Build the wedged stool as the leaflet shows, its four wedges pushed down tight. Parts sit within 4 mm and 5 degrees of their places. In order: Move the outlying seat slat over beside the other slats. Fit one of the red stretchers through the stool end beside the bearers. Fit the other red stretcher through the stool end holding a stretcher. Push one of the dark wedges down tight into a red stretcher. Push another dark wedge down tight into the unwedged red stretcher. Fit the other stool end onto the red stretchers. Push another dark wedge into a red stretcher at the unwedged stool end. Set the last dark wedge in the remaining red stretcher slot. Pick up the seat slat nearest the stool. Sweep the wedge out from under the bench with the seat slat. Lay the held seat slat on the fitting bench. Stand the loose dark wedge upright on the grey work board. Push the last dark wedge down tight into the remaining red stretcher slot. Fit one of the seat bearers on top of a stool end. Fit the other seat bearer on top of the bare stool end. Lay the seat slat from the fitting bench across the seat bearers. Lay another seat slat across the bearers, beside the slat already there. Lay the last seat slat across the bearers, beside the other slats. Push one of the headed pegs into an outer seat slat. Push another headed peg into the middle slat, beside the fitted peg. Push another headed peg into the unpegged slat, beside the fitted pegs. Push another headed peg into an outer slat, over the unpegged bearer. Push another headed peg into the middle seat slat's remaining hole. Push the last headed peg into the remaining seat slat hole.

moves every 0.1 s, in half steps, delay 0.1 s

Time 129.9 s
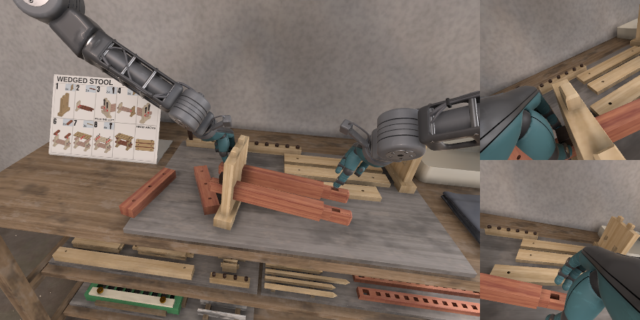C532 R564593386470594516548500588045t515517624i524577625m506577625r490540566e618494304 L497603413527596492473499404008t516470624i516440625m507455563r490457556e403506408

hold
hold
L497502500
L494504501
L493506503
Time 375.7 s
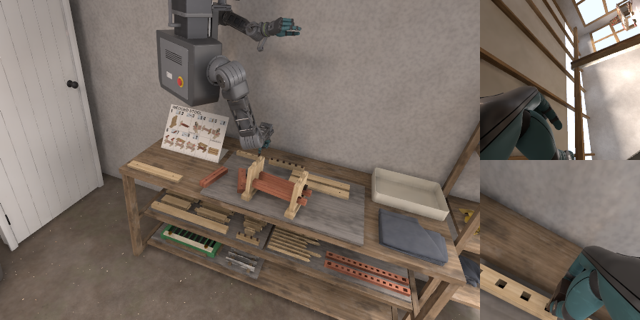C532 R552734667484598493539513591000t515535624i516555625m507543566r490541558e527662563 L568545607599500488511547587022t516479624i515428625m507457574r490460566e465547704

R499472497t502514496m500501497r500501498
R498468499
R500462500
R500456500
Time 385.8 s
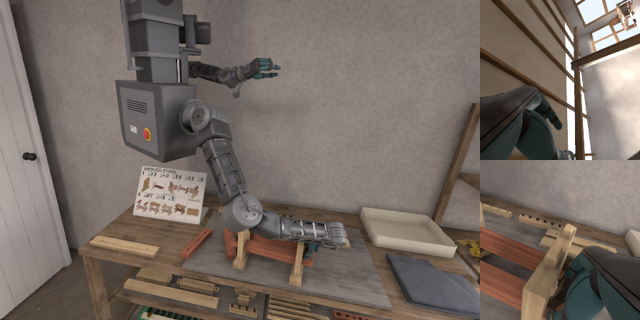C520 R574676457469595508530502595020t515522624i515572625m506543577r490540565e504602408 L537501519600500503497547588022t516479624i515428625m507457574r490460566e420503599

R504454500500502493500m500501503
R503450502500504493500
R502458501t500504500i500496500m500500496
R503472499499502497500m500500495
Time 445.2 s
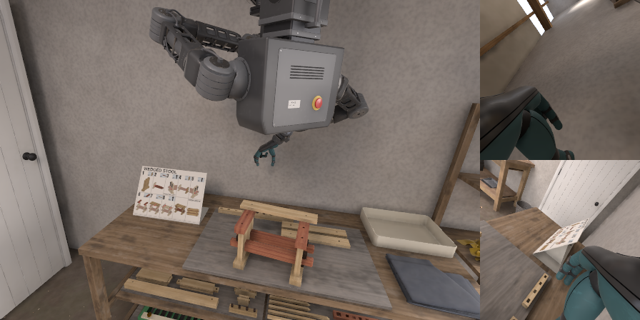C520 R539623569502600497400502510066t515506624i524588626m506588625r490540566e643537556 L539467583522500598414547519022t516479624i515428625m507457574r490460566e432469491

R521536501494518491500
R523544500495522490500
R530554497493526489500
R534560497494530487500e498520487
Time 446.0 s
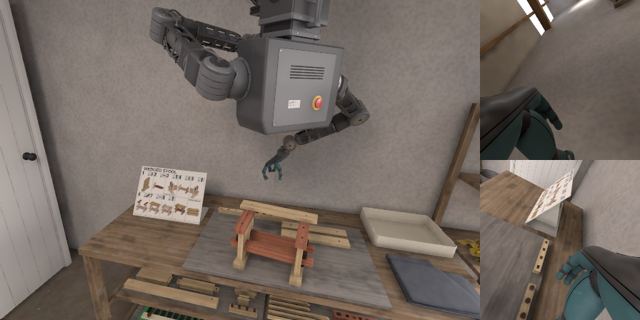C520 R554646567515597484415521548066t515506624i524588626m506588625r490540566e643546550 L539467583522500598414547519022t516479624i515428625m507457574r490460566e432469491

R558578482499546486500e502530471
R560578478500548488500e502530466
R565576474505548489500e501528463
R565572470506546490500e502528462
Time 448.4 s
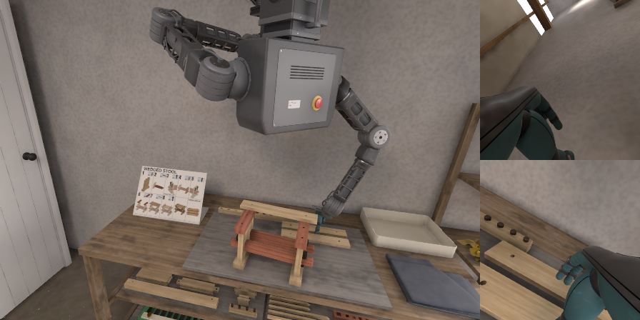C520 R605690521485599503520500598066t515506624i524588626m506588625r490540566e646562507 L539467583522500598414547519022t516479624i515428625m507457574r490460566e432469491

hold
hold
Rt500498500i500502500m500502500
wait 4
R498522492502502501500
R497544486
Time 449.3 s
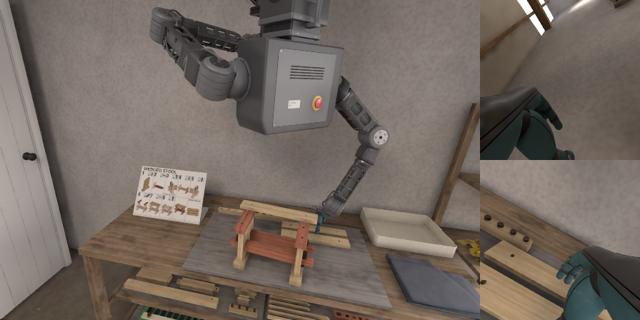C520 R606690521485599503520500598070t515504624i524589626m506589625r490540566e645563506 L539467583522500598414547519022t516479624i515428625m507457574r490460566e432469491

R494550482
R498544492500502500500
R502538497
R501534498
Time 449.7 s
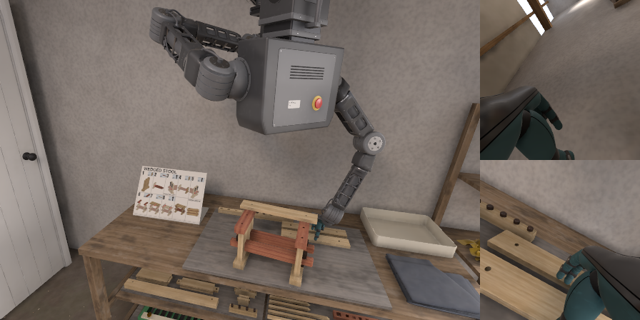C520 R605700519484599504522500598070t515504624i524589626m506589625r490540566e637570502 L539467583522500598414547519022t516479624i515428625m507457574r490460566e432469491

R500522500
R498512499
R500506500
R501506498
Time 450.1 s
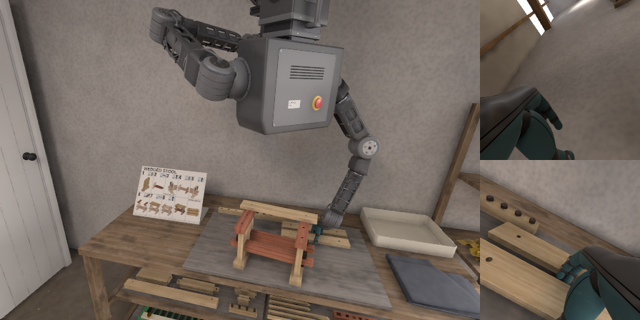C520 R605704519484599504522499598070t515504624i524589626m506589625r490540566e634573502 L539467583522500598414547519022t516479624i515428625m507457574r490460566e432469491

hold
hold
hold
Rt500505500i500496500m500495500
hold
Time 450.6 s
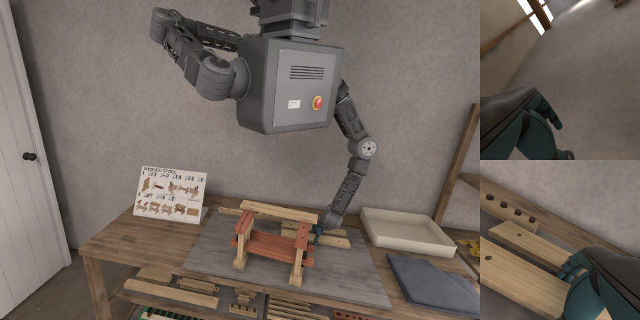C520 R605705519484599505522499598070t515504624i524589626m506590625r490540566e634573502 L539467583522500598414547519022t516479624i515428625m507457574r490460566e432469491

Ri500496500m500495500
Rt500504500i500496500m500495500
Rt500504500i500496500m500495500
Rt500504500i500495500m500501500
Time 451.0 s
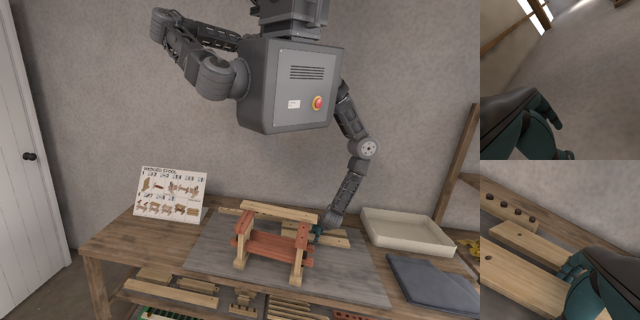C520 R605705519484599504522499598059t515510624i524584626m506584625r490540566e634573502 L539467583522500598414547519022t516479624i515428625m507457574r490460566e432469491

Rt500504500i500495500m500502500
Rt500501500i499500500m500499500
Rt500507500i499497500m500494500r500500499
Rt501514499i499494500m500490499r500500497
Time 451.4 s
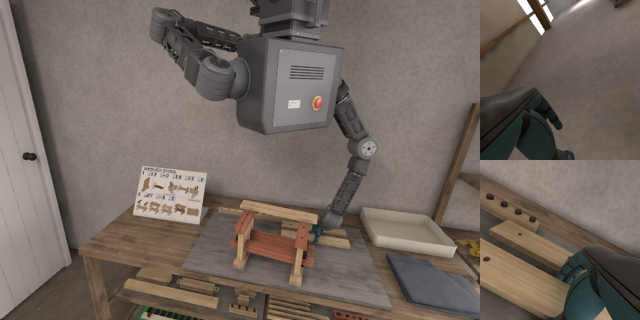C520 R605705518484599504522500598055t515512625i523582626m506582625r490540565e634573502 L539467583522500598414547519022t516479624i515428625m507457574r490460566e432469491

Rt501519497i500491499m500490498
Ri500491499r500500497
Rt501519497i499489499m499490498r500500497
hold
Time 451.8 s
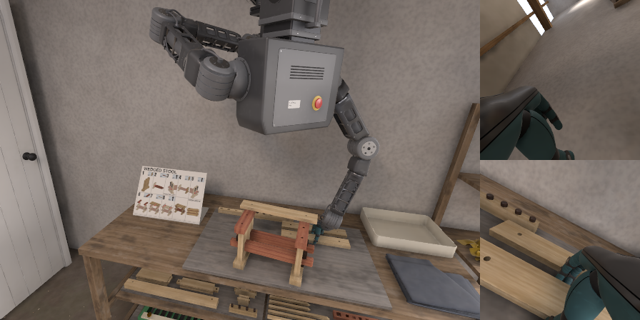C520 R605705518484599504522500598053t515514624i524581626m507582625r490540562e634573502 L539467583522500598414547519022t516479624i515428625m507457574r490460566e432469491

Rr500500497
Rr500501497
hold
hold
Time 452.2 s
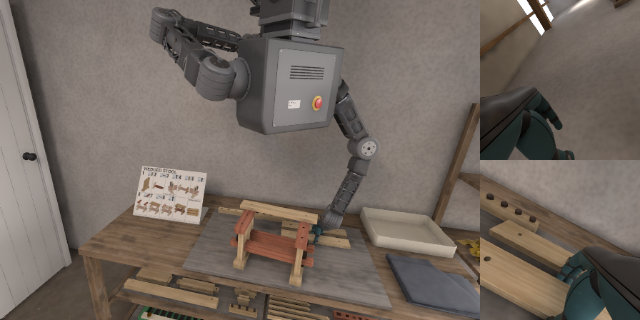C520 R605705518484599504522499598053t515514624i523581626m506582625r490541558e634573502 L539467583522500598414547519022t516479624i515428625m507457574r490460566e432469491

Ri500490499r500501498
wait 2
Rr500501499
R500498500
R500496500
R502494501
R502494501
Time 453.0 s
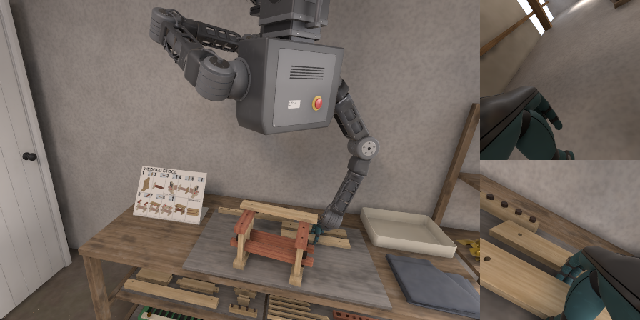C520 R605704518484599504522500598053t515513624i524581626m506581625r490543556e635573502 L539467583522500598414547519022t516479624i515428625m507457574r490460566e432469491

R500494500
R500486500
R500474500
R502462501
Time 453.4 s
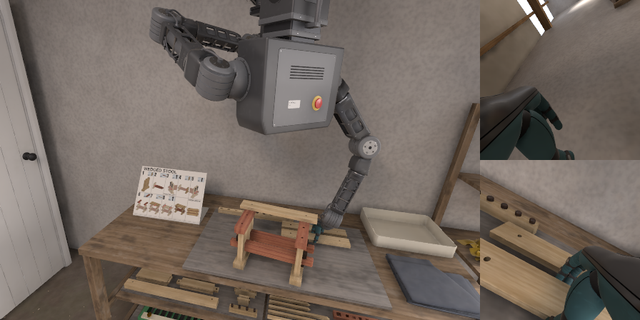C520 R605702518484599504522500598053t515513624i524581626m506581625r490543556e637571502 L539467583522500598414547519022t516479624i515428625m507457574r490460566e432469491

R500458500
R499460502
R500466500
R498480499
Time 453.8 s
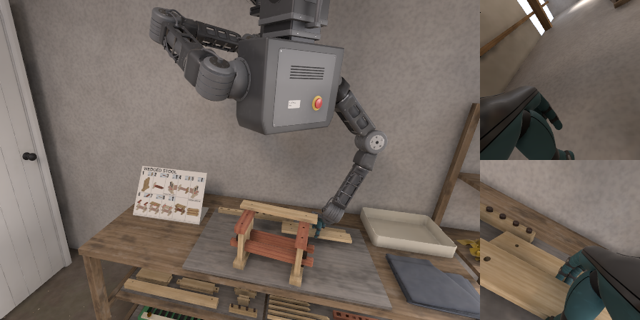C520 R605693518484599504522500598053t515513624i524581626m506581625r490543556e643565503 L539467583522500598414547519022t516479624i515428625m507457574r490460566e432469491

R500492500
hold
hold
hold
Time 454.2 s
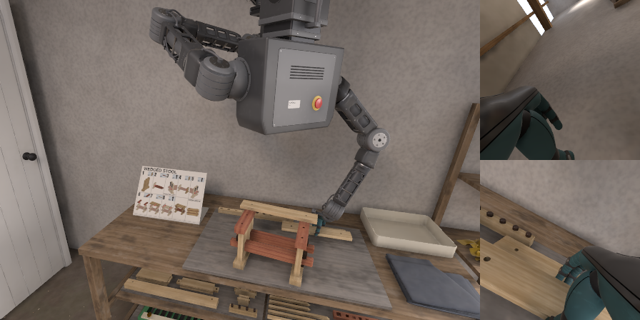C520 R605692518484599504522500598053t515513624i524581626m506581625r490543556e644564503 L539467583522500598414547519022t516479624i515428625m507457574r490460566e432469491

hold
R500476500
R500450500e530466520
R502422501
R499406502
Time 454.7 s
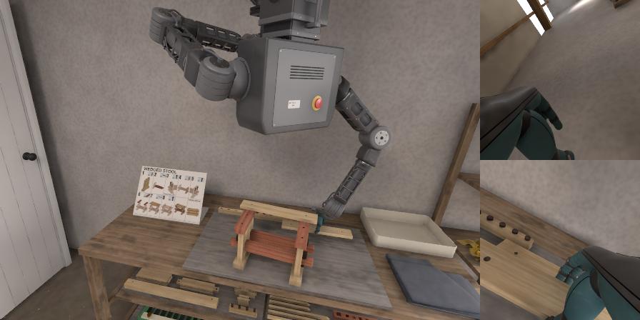C520 R605686518484599504522500598053t515513624i524581626m506581625r490543556e649558507 L539467583522500598414547519022t516479624i515428625m507457574r490460566e432469491

R500396500
R500390500
R498388499
R497388498e525430560
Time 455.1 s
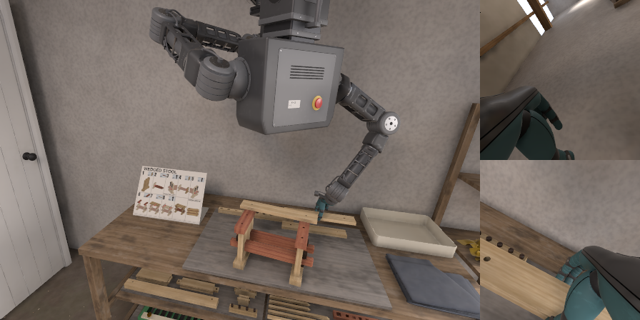C520 R605660518485599504522500598053t515513624i524581626m506581625r490543556e658543515 L539467583522500598414547519022t516479624i515428625m507457574r490460566e432469491

R485392493499498502500e511444575
R473398486e500460573
R453414469503502499500e496494521
R431436456508504498500e498528461
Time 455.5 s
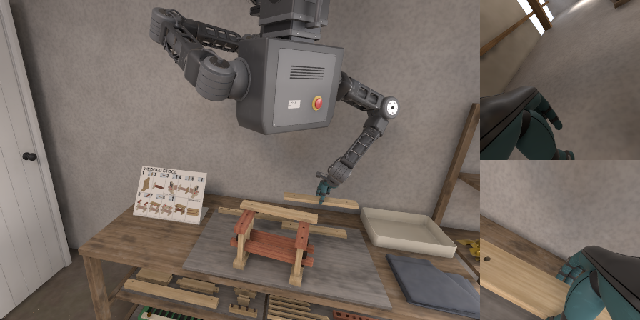C520 R600639515485599504522500598053t515513624i524581626m506581625r490543556e659534527 L539467583522500598414547519022t516479624i515428625m507457574r490460566e432469491

R413466442510506499500e490562412
R407490441510506499500e478578393
R404504439508506498500e463584388
R405510437508504498500e449582392
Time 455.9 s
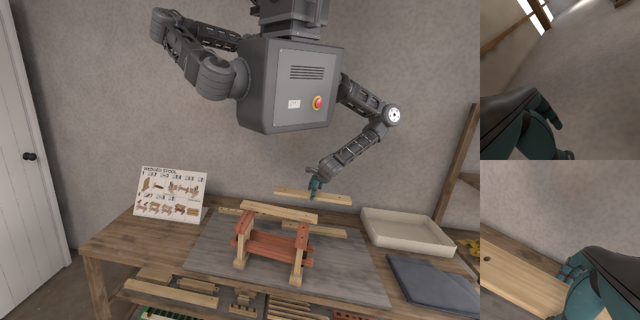C520 R584635505486599510526494596053t515513624i524581626m506581625r490543556e655549506 L539467583522500598414547519022t516479624i515428625m507457574r490460566e432469491

R405512437508504498500e438576399
R406512438508504498500e429562398
R405510440508504498500e422552401
R405510440507504500500e415548413
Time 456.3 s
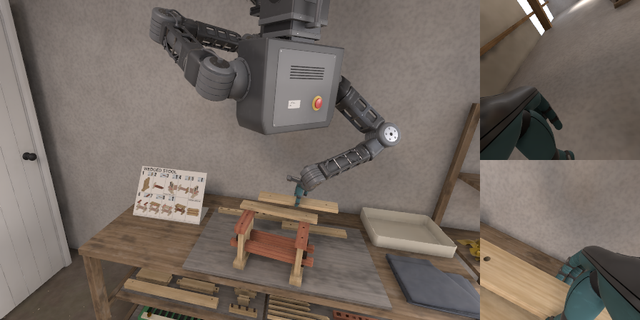C520 R564637492489598517529487595053t515513624i524581626m506581625r490543556e641563485 L539467583522500598414547519022t516479624i515428625m507457574r490460566e432468491

R409510442507506500500e413544428
R417510447505504499500
R436516459505504499500
R457524471
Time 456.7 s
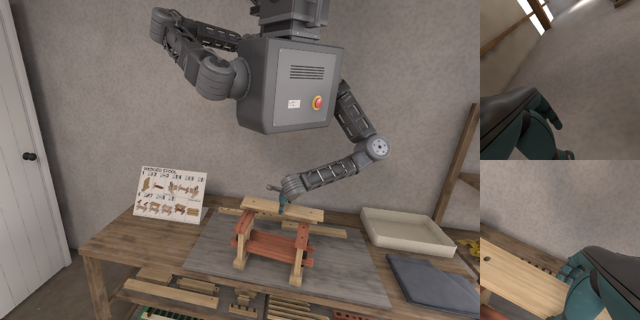C520 R546640481491597522532482593053t515513624i524581626m506581625r490543556e623571472 L539467583522500598414547519022t516479624i515428625m507457574r490460566e432469491

R479532485
R493534496500500500500
R500522500
hold
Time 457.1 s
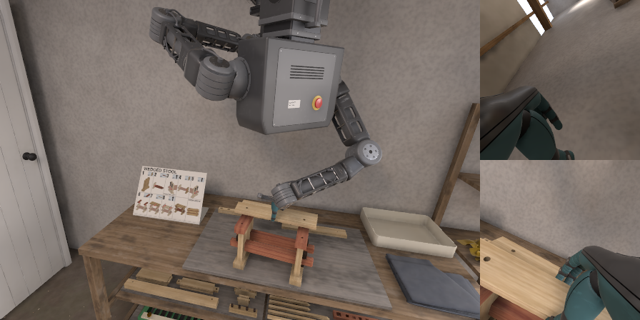C520 R542646478491597524532480592053t515513624i524581626m506581625r490543556e618573470 L539467583522500598414547519022t516479624i515428625m507457574r490460566e432469491

hold
hold
R502502497497502501500
R502502492495502501500
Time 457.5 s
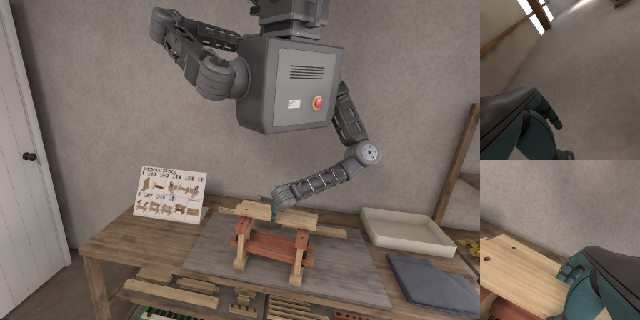C520 R542647478491597523533481592053t515513624i524581626m506581625r490543556e618573470 L539467583522500598414547519022t516479624i515428625m507457574r490460566e432469491

R502502492
hold
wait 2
R500502500500502500500
R500504500
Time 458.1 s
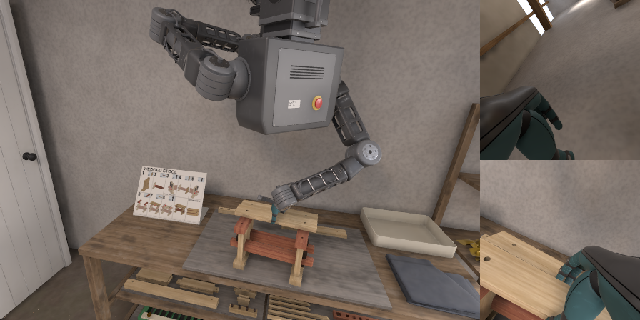C520 R542647477491597522534483593053t515513624i524581626m506581625r490543556e618572470 L539467583522500598414547519022t516479624i515428625m507457574r490460566e432469491

R499506502
hold
R500502500
R501502498t501514498i499492499m500493499
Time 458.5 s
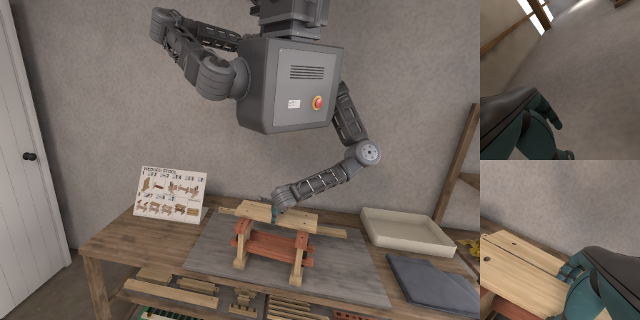C520 R542648477491597522534483592053t515513624i524581626m506581625r490543556e618573470 L539467583522500598414547519022t516479624i515428625m507457574r490460566e432469491

Rt500505500i500497500m500497500
Rt500499500i500501500m500501500
Rt500497500i500503500m500503500
Rt500497500i500503500m500503500
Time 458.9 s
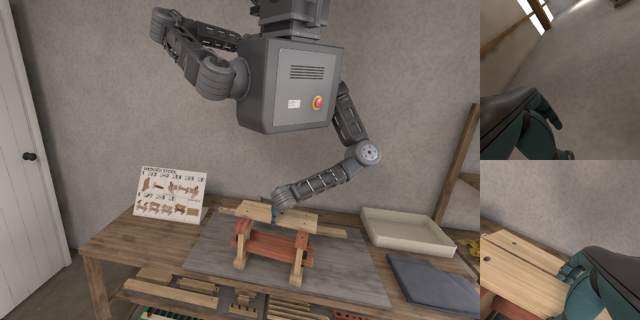C520 R542648477491597521534483592056t515512624i524582626m506583625r490543556e618573470 L539467583522500598414547519022t516479624i515428625m507457574r490460566e432469491

R500500500
R500498500
R500488500m500501500
R500478500
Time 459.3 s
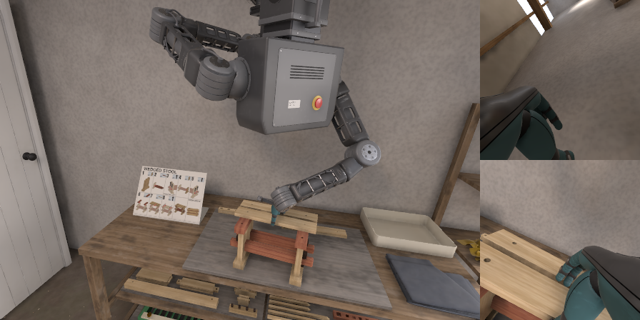C520 R542647477491597522534483592060t515509624i524585626m506585625r490543556e618572470 L539467583522500598414547519022t516479624i515428625m507457574r490460566e432469491

R500474500t500499500m500499500r500498504
R499472502m500499500r500497506
R498466499r500498508
R498464499
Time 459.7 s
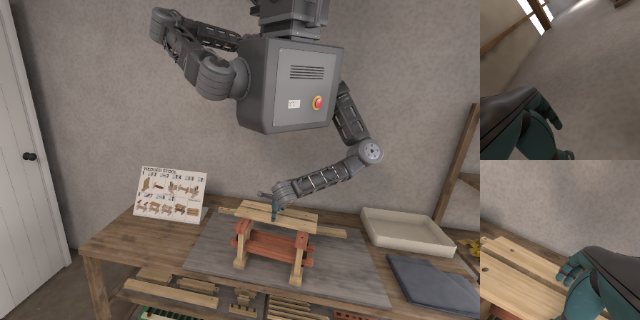C520 R542641477491597521534483592060t515509624i524585626m506584625r490540562e620571469 L539467583522500598414547519022t516479624i515428625m507457574r490460566e432469491

R500476500r500500504
hold
R500500500
Rr500500501
hold
